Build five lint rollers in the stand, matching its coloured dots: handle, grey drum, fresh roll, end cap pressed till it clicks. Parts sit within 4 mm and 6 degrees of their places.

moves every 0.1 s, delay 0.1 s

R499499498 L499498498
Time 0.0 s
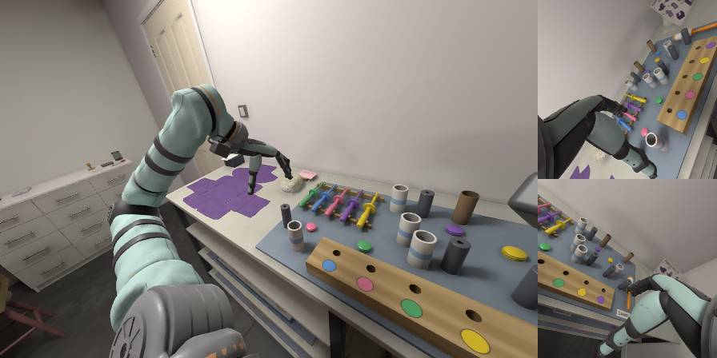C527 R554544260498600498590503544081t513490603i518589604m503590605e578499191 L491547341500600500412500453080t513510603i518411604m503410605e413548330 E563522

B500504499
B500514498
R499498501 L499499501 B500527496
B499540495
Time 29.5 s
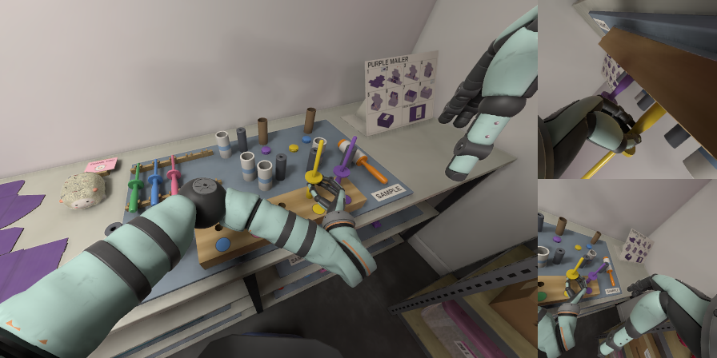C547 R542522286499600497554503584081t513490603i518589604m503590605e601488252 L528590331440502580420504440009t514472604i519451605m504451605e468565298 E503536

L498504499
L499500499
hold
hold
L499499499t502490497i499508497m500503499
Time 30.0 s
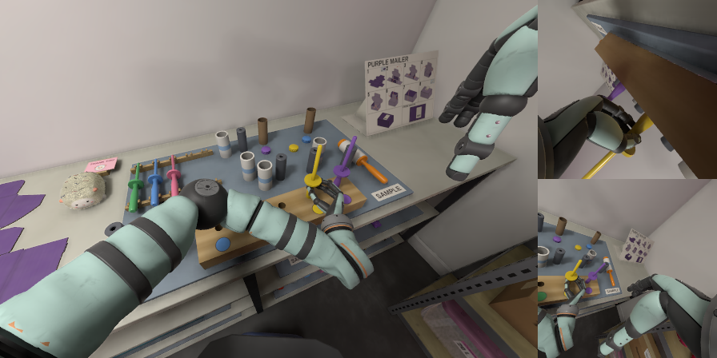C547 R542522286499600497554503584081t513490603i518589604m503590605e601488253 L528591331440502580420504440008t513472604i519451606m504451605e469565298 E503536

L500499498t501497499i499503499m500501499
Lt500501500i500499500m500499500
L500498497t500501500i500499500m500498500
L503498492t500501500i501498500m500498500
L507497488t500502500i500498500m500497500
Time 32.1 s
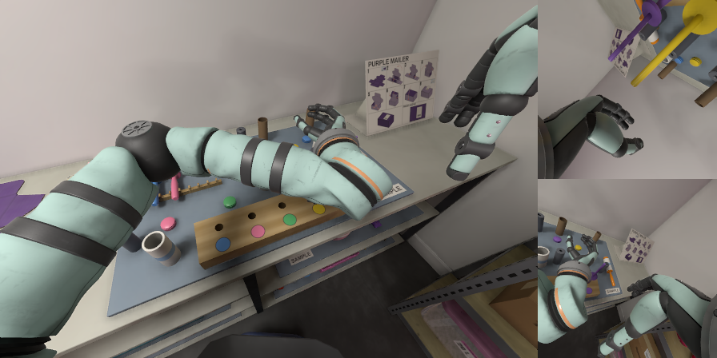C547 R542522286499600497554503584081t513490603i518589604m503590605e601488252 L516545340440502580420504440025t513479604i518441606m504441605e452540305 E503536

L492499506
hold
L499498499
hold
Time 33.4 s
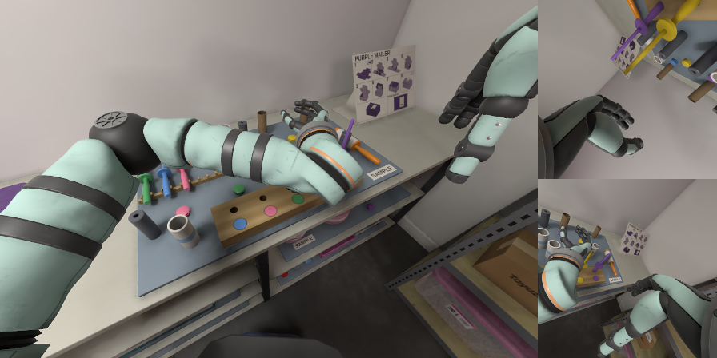C547 R541522286500600498554502584081t513490603i518589604m503590605e601488253 L511545344440502580420504440025t513479604i518441606m504441605e447538306 E503536

B464538473
B469533477
B477525482
B486515489
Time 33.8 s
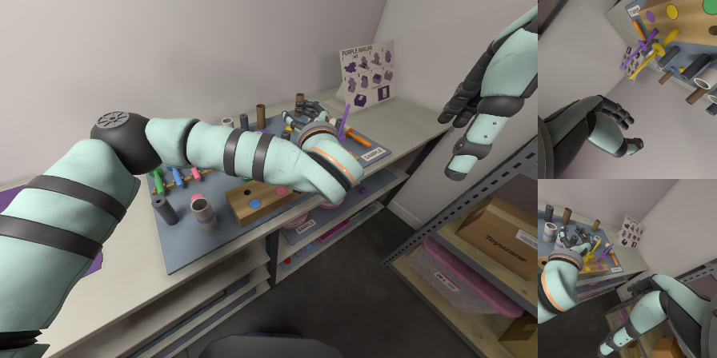C547 R542522287500600497554502584081t513490603i518589604m503590605e602488254 L512545345440503580420504440025t513479604i518441606m504441605e448538306 E503536

B494506496
hold
hold
hold
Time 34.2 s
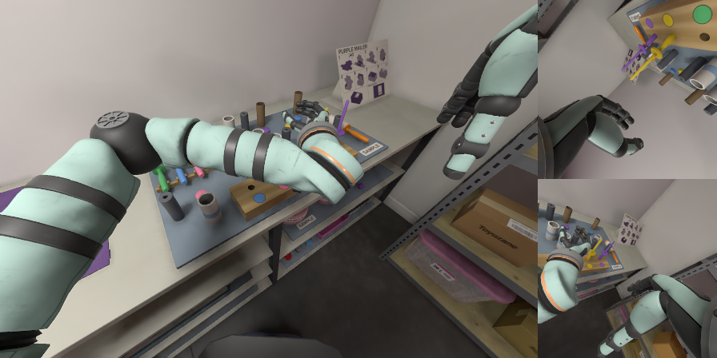C547 R542522287500600497554503584081t513490603i518589604m503590605e602488253 L512546345440503580420504440025t513479604i518441606m504441605e448538306 E503536

hold
hold
hold
hold
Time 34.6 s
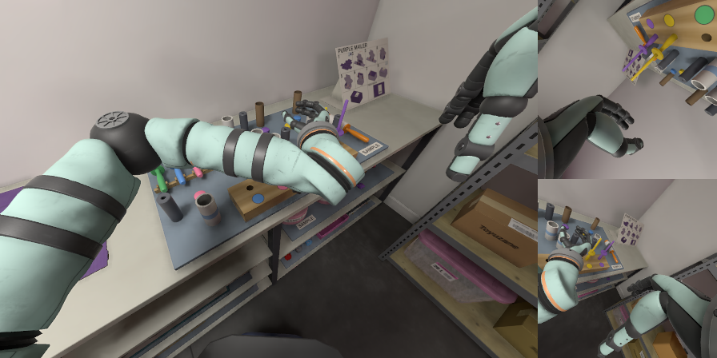C547 R542522286500600497554502584081t513490603i518589604m503590605e601488253 L512545344440503580420504440025t513479604i518441606m504441605e448538305 E503536

R500499500 L499499500
L493501500498500498500
L485504500495500497500
L474508501492501494500
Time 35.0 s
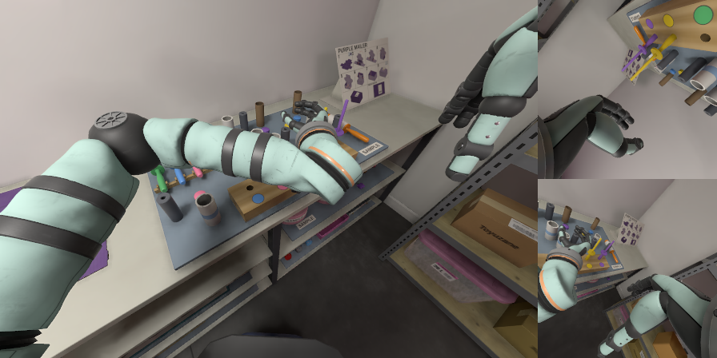C547 R542522286499600497554503584081t513490603i518589604m503590605e601488252 L510546345440504580420504440025t513479604i518441606m504441605e446538305 E503536

L465511504489501492500
L459514506486500491500e455502497
L457516506485500490500e452500493
L457515505485501490500
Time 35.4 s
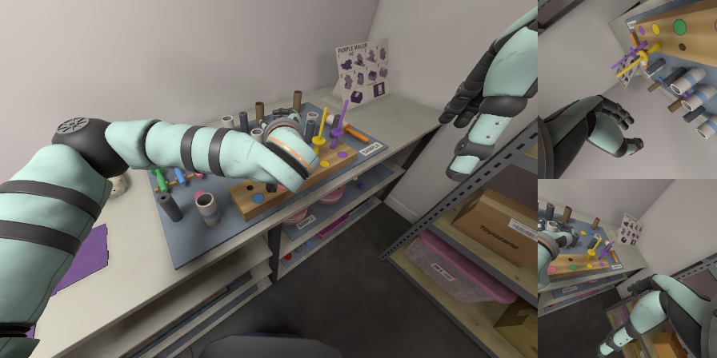C547 R542522286499600497554503584081t513490603i518589604m503590605e601488252 L497552347443524578420503441025t513479604i518441606m504441605e430540305 E503536

L456515505485501490500
L456516506485500490500
L456516507485500490500
L456516507485501490500
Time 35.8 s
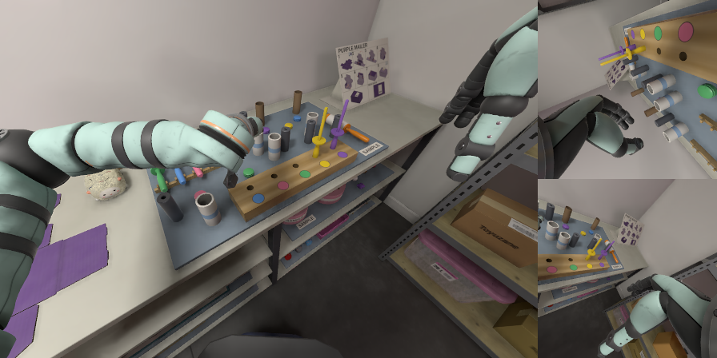C547 R542522286499600497554503584081t513490603i518589604m503590605e602488252 L478560349449550571419502441025t513479604i518441606m504441605e408541298 E503536

L457516507485501490500
L457516507485501490500
L456516507485501490500
L456516507485500490500
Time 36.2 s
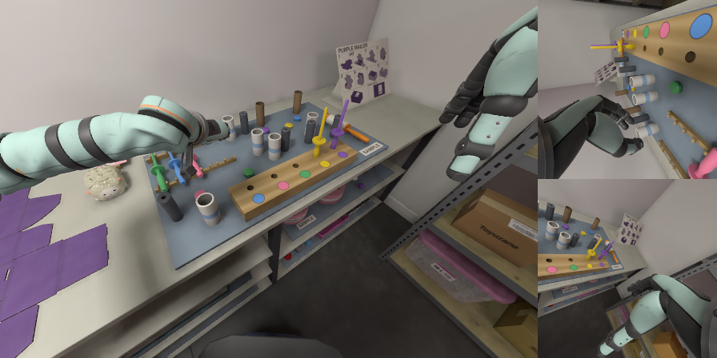C547 R542522286499600497554503584081t513490603i518589604m503590605e602488252 L459569352460571557418501442026t513479604i518441606m504441605e390542286 E503536

L457516507485500490500
L458516507485501490500
L457517507485501490500
L456517507485501490500
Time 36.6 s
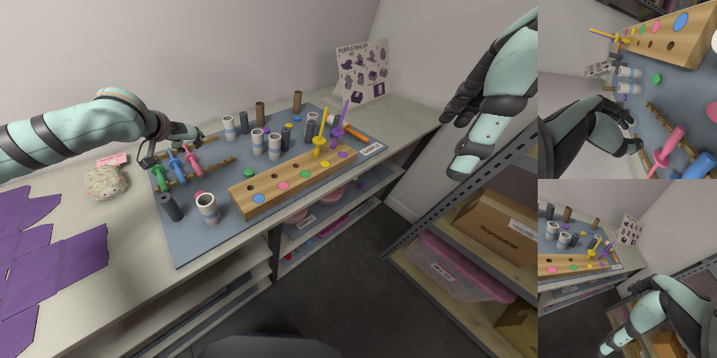C547 R542522286500600497554503584081t513490603i518589604m503590605e602488252 L440578355473588539418500443026t513479604i518441606m504441605e380542275 E503536

L456517507485501490500
L457518507485501491500
L458519507486501491500
L461520507486501491500
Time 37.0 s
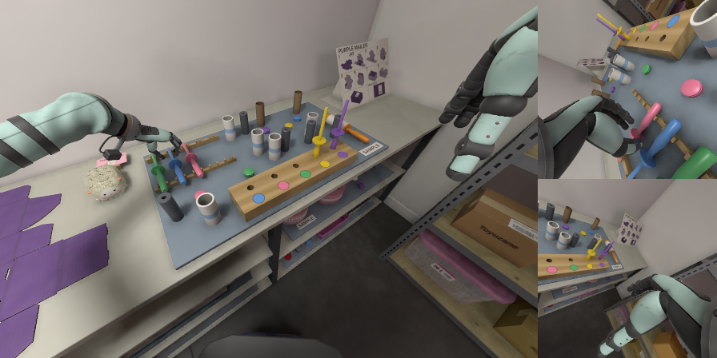C547 R542522286500600497554502584081t513490603i518589604m503590605e602488252 L420587358488598517417500444026t513479604i518441606m504441605e378545272 E503536

L465520506488501492500
L476517503492500495500
L487512501495500498500
L495505500498500499500
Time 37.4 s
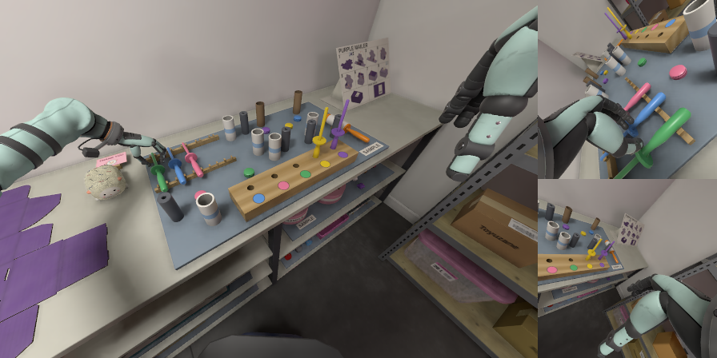C547 R542522286500600497554503584081t513490603i518589604m503590605e602488252 L406596360501600500416501445026t513479604i518441606m504441605e382551277 E503536

L500500499
hold
hold
hold
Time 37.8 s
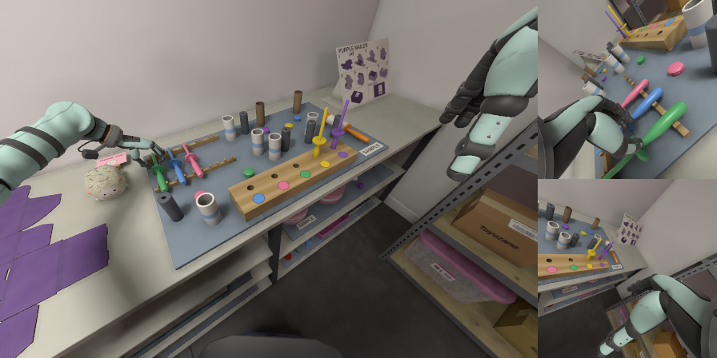C547 R542522286500600497554502584081t513490603i518589604m503590605e602488252 L404598361502600498416501445026t513479604i518441606m504441605e383553278 E503536

hold
hold
L503498499
hold
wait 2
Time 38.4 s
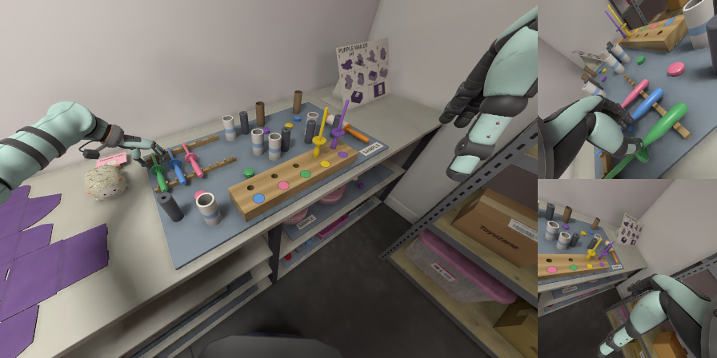C547 R542522286500600497554503584081t513490603i518589604m503590605e602488252 L405598361502600498416500445026t513479604i518441606m504441605e383553278 E503536

L501502498501499502500
L500508497503499503500
L500512498503499502500e498503497
L500515498502499501500
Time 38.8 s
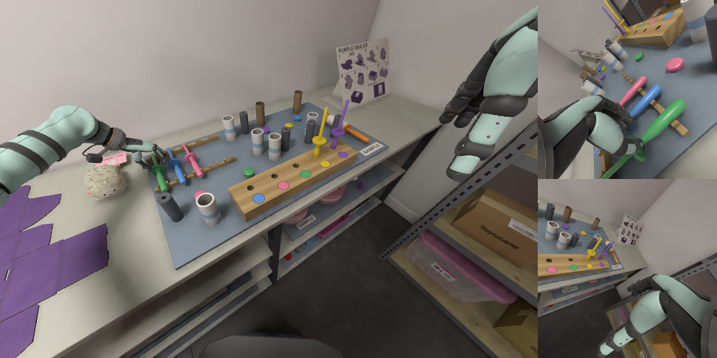C547 R542522286500600497554503584081t513490603i518589604m503590605e602488252 L404601360499600501417500444026t513479604i518441606m504441605e382553277 E503536

L500514498
L501511499t500497500i500504499m500502500
L501506499t500495500i500506499m500504500
L501501499t500495500i500506500
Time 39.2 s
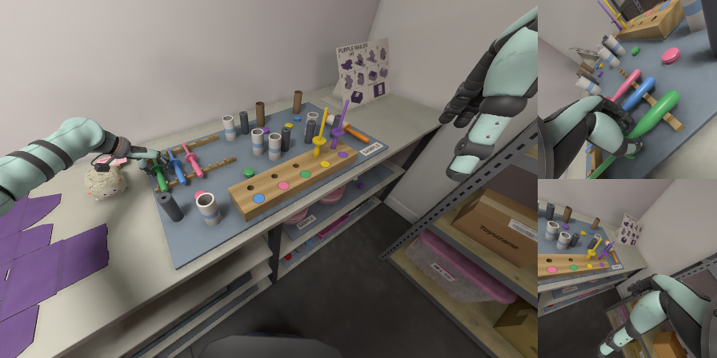C547 R542522286500600497554503584081t513490603i518589604m503590605e602488252 L404607360499600502417500444023t513478604i518443605m504442605e382555276 E503536

L501499499t500496500m500504500
Lt500496500i500504500m500504500
Lt500501500i500505500m500504500
Li500505500m500504500
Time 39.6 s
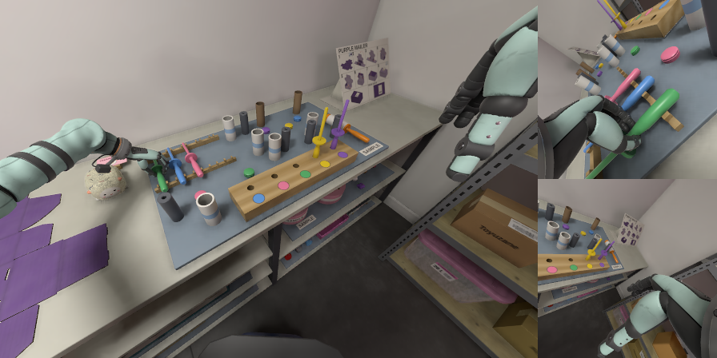C547 R542522286500600497554502584081t513490603i518589604m503590605e602488252 L404608360499600502417500444014t513474605i518449605m504447605e382556276 E503536

Li500504500m500504500
L501497499t500498499i500501499m500499500
L501490498t501492498i500503498m500500499
L501481498t501490497i499504498
